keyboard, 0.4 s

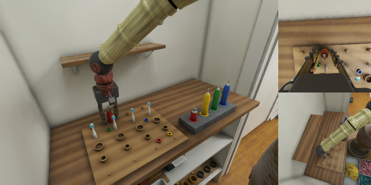R -165 390 506, -9 98 18, 87 0 49, 43. Base. Camera 432, -3 47 88, 100 7 0

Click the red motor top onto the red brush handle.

> a1 f1 w1 x40
